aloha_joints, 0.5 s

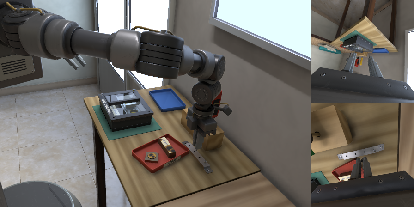R joints 100 70 -122 83 -68 6 -56, 443 -608 60, 0 0 -100, -35 -94 0, 8. L joints 68 43 -90 138 -31 -28 82, 382 27 149, 21 -80 -57, 97 26 0, 36. Torso joints 716. Base. Camera -219 -1026 658, 63 59 -50, 71 -70 6
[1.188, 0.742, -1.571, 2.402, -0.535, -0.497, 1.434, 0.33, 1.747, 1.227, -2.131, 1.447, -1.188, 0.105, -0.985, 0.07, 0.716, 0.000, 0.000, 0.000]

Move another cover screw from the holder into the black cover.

[1.188, 0.743, -1.571, 2.402, -0.535, -0.496, 1.434, 0.33, 1.772, 1.298, -2.049, 1.943, -1.289, -0.052, -0.584, 0.06, 0.716, 0.000, 0.000, 0.000]
